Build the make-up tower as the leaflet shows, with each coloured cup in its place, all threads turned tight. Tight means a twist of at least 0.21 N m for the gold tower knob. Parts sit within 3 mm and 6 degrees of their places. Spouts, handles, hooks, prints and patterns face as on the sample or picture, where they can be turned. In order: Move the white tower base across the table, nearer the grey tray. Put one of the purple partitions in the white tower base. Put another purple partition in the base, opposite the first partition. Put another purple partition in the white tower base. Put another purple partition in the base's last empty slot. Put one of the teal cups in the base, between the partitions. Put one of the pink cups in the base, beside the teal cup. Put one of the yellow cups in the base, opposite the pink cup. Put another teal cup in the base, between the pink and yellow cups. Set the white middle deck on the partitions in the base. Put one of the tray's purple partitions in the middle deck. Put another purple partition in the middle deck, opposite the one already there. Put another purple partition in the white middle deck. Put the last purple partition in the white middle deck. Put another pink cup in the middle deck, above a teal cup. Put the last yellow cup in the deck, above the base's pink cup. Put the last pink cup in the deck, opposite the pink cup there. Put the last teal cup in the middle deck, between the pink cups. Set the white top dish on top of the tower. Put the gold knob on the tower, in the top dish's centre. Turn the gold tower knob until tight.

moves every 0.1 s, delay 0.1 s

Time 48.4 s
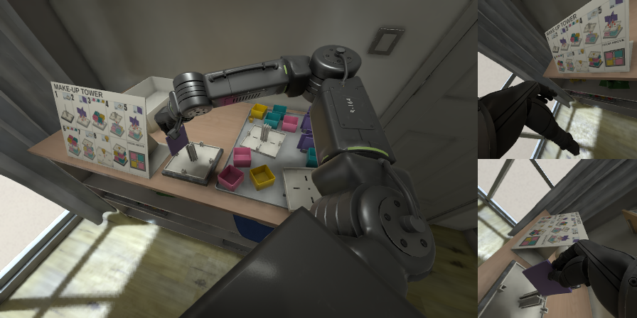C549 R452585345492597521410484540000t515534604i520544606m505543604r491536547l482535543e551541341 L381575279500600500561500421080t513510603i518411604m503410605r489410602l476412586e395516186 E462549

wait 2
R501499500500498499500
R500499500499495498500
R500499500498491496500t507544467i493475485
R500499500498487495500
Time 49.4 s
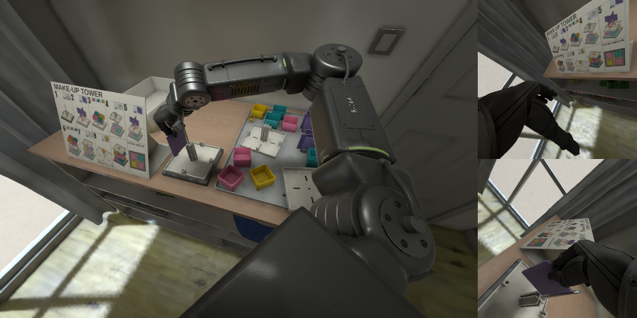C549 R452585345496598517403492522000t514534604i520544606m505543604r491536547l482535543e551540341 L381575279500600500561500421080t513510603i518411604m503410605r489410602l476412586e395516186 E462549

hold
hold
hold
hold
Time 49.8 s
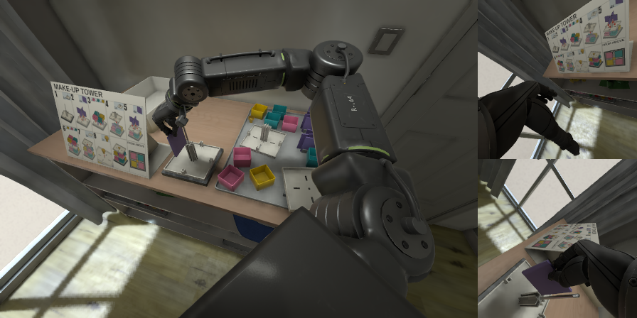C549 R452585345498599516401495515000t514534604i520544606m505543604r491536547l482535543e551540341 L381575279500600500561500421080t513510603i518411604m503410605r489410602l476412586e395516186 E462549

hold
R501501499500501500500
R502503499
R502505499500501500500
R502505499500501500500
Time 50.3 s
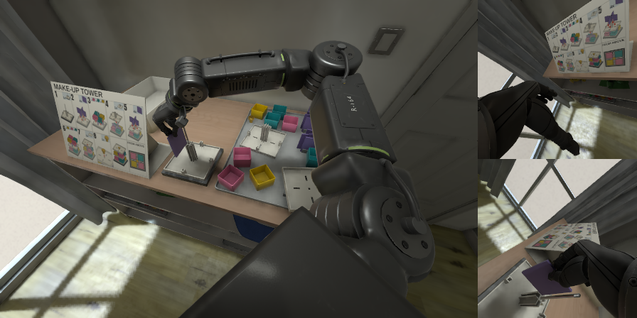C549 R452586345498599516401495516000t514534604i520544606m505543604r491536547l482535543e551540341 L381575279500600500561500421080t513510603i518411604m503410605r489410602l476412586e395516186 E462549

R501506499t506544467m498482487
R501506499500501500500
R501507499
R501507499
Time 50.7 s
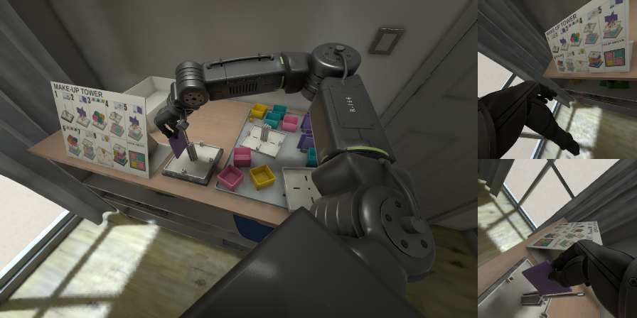C549 R452588345498599516402495517000t513534604i520544606m505543604r491536547l482535543e551541341 L381575279500600500561500421080t513510603i518411604m503410605r489410602l476412586e395516186 E462549

R501508499
R501507499
R501505499
hold
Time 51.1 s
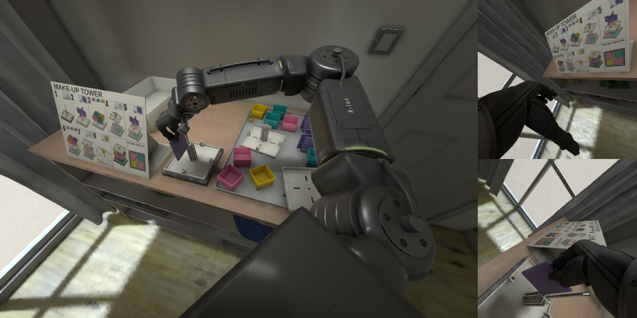C549 R452590345498599516402495517000t513534604i520544606m505543604r491536547l482535543e551542341 L381575279500600500561500421080t513510603i518411604m503410605r489410602l476412586e395516186 E462549

hold
hold
hold
R501507501500501501500
R501515503501502501500
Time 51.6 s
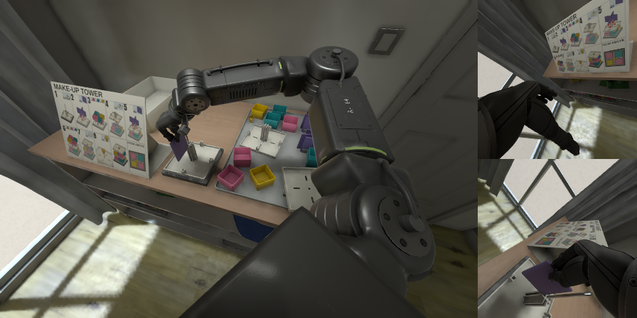C549 R452591345498599516402495518000t513534604i520544606m505543604r491536547l482535543e551542341 L381575279500600500561500421080t513510603i518411604m503410605r489410602l476412586e395516186 E462549

R502521503
R502523502500502501500
R501523501
R501521500
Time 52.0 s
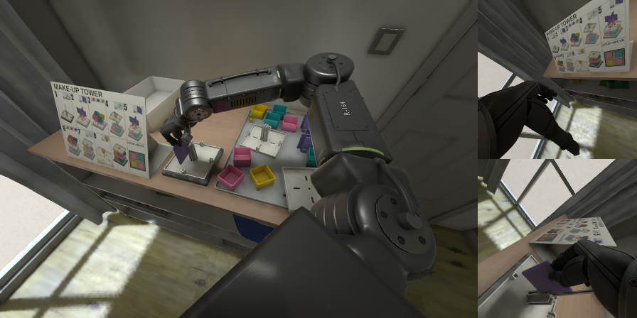C549 R452598346497599517402494520000t513534604i520544606m505543604r491536547l482535543e551546342 L381575279500600500561500421080t513510603i518411604m503410605r489410602l476412586e395516186 E462549

R501517499
R501513499t506544468i493476486m498482488
R501509499e497500500
R501507499e496499500
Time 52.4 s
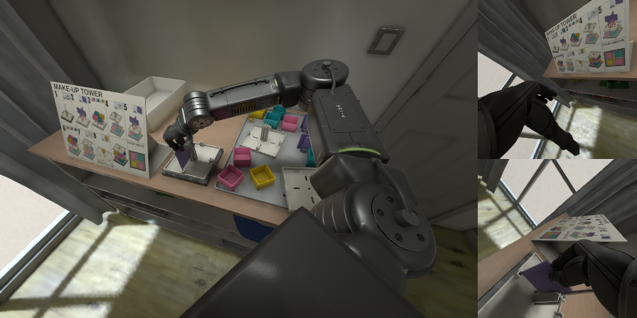C549 R452603346497599516402494520000t513534604i520544606m505543604r491536547l482535543e550548342 L381575279500600500561500421080t513510603i518411604m503410605r489410602l476412586e395516186 E462549

R501506499e496499500
R501506499e499504501
R501509499e497505501
R501511499
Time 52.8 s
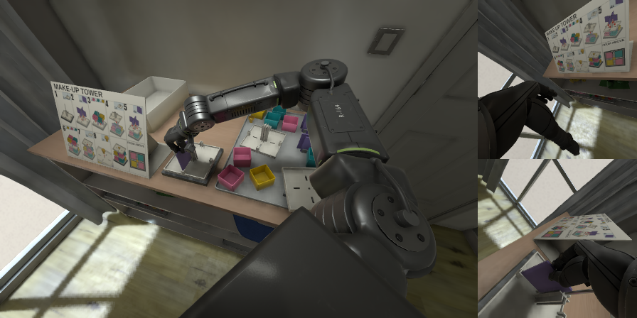C549 R452606346497599516402494520000t513534604i520544606m505543604r491536547l482535543e550549342 L381575279500600500561500421080t513510603i518411604m503410605r489410602l476412586e395516186 E462549

R501513499
R500513499
hold
R501504499
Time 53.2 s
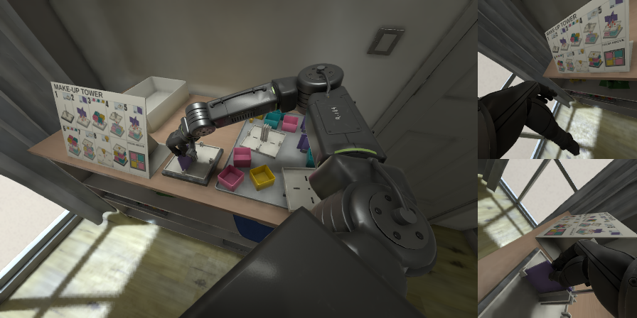C549 R452610346497599516402494520000t513534604i520544606m505543604r491536547l482535543e549551343 L381576279500600500561500421080t513510603i518411604m503410605r489410602l476412586e395516186 E462549

R501501499
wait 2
Rt503536478i495481490m499486491
R501500499t500513495i498493497m499495497
Rt500499500i500501500m500501500
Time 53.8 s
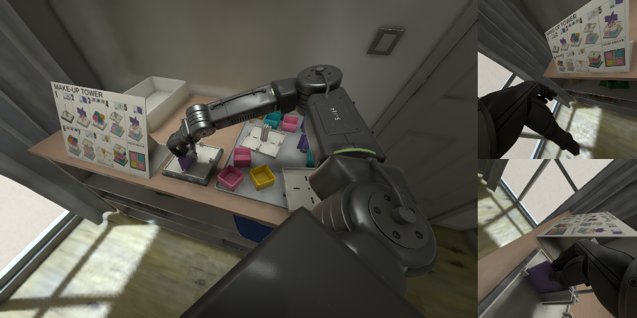C549 R452610346497599516402494520000t513533605i520544606m504544605r491536547l482535543e549551343 L381576279500600500561500421080t513510603i518411604m503410605r489410602l476412586e395516186 E462549

Rt501499500i500501500m501501500
R501498500t500499500i500502500m501502500
R501497500t500499500i500502500m500502500
R501490500t500496500i500506500m500506500r500499501l500500501
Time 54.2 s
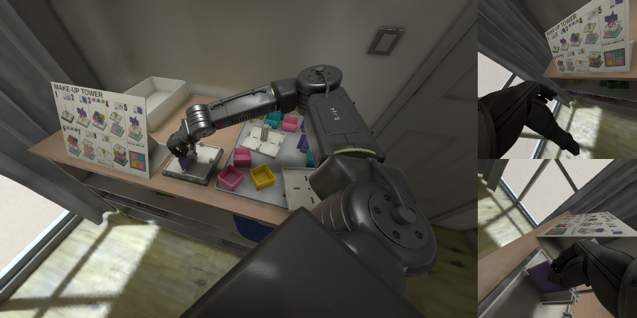C549 R452610346497599516402494520003t513531605i520547606m505546605r491536547l482535543e549551343 L381576279500600500561500421080t513510603i518411604m503410605r489410602l476412586e395516186 E462549

R501482499t500493499i500507499m500507500r500500503l501498502
R501472499t500495499m500505500r500499504l500499504
R502463498500501500500t500498500i500503500l500499503
R504451497500502500500r500498504
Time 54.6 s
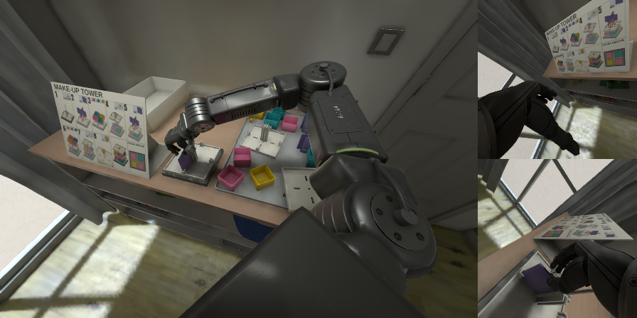C549 R452603346497599517402494520015t513525604i520553605m505552605r491535551l482533546e550548342 L381576279500600500561500421080t513510603i518411604m503410605r489410602l476412586e395516186 E462549

R507439496499502501500r500499504l501500504e510474494
R514433495499501502500i500499500r500499503e518474492
R523434496498500503500l501500503e527478490
R539448504498502503500r500500501
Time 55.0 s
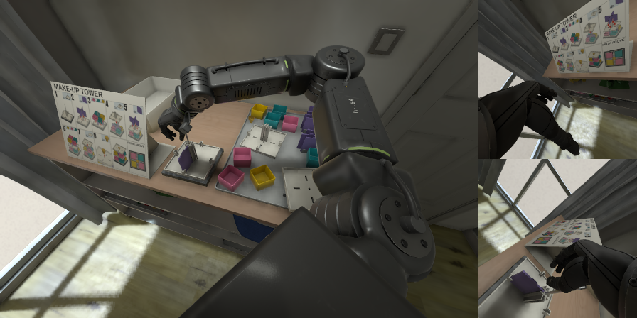C549 R456583345496599516403492522014t513526605i520553606m505552605r491534555l482533550e556540340 L381575279500600500561500421080t513510603i518411604m503410605r489410602l476412586e395516186 E462549

R553466514497504504500
R561486525497508504500
R564500533497511503500
R564509538498514502500
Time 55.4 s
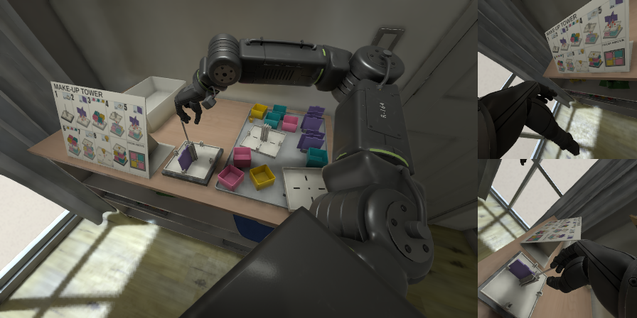C549 R473575351492599513405489529014t513526605i520553606m505552605r491534555l482533550e573543335 L381575279500600500561500421080t513510603i518411604m503410605r489410602l476412586e395516186 E462549

R562514540498515501500
R561516542498516501500
R560517542499517500500
R559518543499518500500
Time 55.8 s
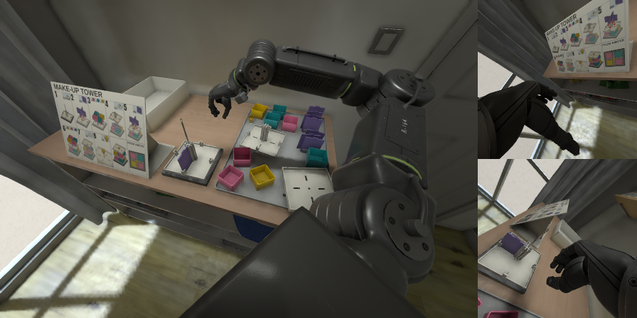C549 R492580365492599512412488545014t513526605i520553606m505552605r491534555l482533550e587551327 L381575279500600500561500421080t513510603i518411604m503410605r489410602l476412586e395516186 E462549

R559518543499519500500
R559518543499520500500
R559517542500520500500
R559517542500521500500
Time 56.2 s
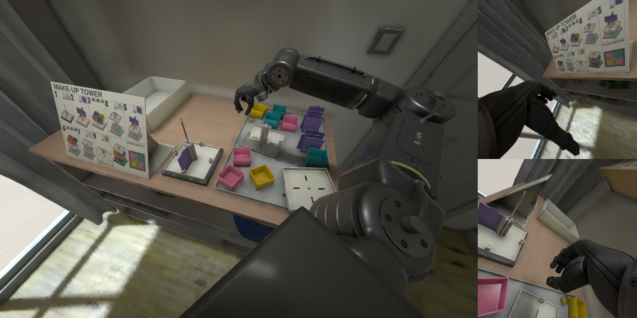C549 R511586379495599512423488563014t513526605i520553606m505552605r491534555l482533550e595555321 L381575279500600500561500421080t513510603i518411604m503410605r489410602l476412586e395516186 E462549

R559516542500521501500
R560516542500522501500
R560516541500522500500
R560515540500523500500
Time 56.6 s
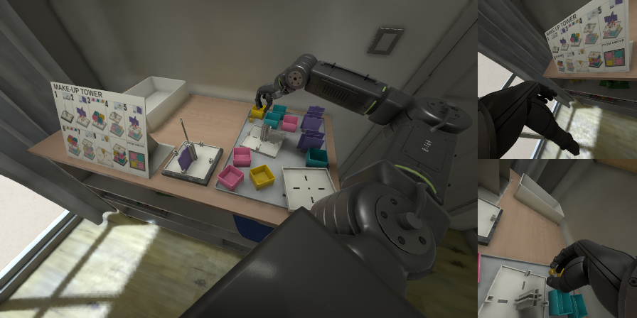C549 R531591393496599512440488579014t513526605i520553606m505552605r491534555l482533550e599558316 L381575279500600500561500421080t513510603i518411604m503410605r489410602l476412586e395516186 E462549

R561514539500524500500
R562513538500524501500
R563513537501524500500
R564513534501525500500
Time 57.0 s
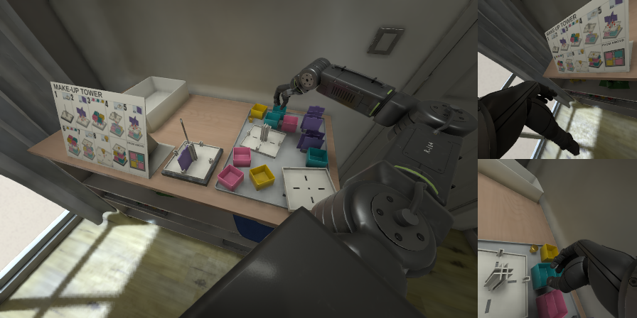C549 R551596405499599512463488592014t513526605i520553606m505552605r491534555l482533550e600558315 L381575279500600500561500421080t513510603i518411604m503410605r489410602l476412586e395516186 E462549

R565512532501526500500
R567511528501526501500
R568511524501526501500
R567512518502524501500
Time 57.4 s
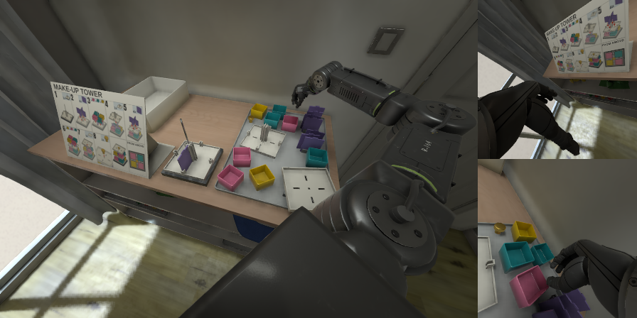C549 R572600415501599512491488599014t513526605i520553606m505552605r491534555l482533550e600558316 L381575279500600500561500421080t513510603i518411604m503410605r489410602l476412586e395516186 E462549

R565513513502522501500
R556513510502517501500
R545512508502512501500
R531511507
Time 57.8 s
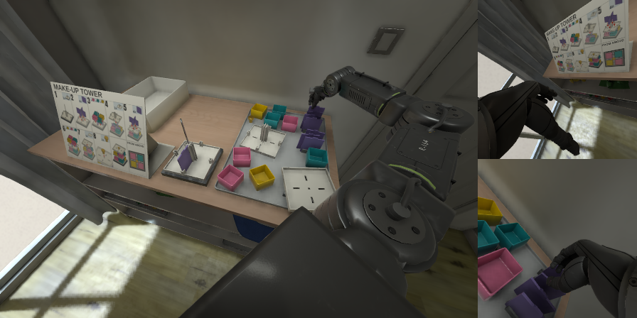C549 R592605419502599513511487598014t513526605i520553606m505552605r491534555l482533550e599558316 L381575279500600500561500421080t513510603i518411604m503410605r489410602l476412586e395516186 E462549

R521509506501504500500
R512506504
hold
hold
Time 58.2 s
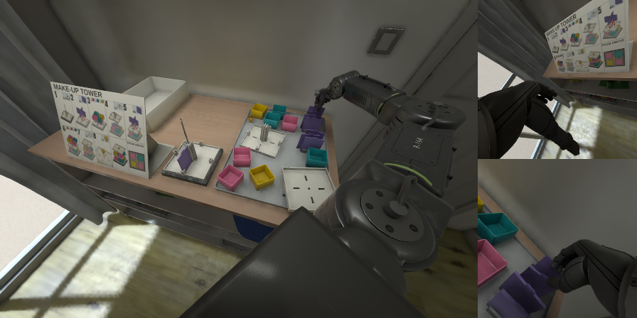C549 R597608421502599514515486598014t513526605i520553606m505552605r491534555l482533550e598559318 L381575279500600500561500421080t513510603i518411604m503410605r489410602l476412586e395516186 E462549

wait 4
R499498498
R498498498
hold
R499498498
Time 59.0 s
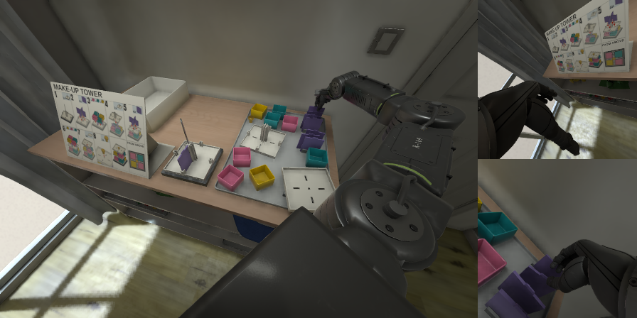C549 R597608421503599514515486598014t513526605i520553606m505552605r491534555l482533550e598559318 L381575279500600500561500421080t513510603i518411604m503410605r489410602l476412586e395516186 E462549

hold
hold
R500504499
R500509498
R500514498
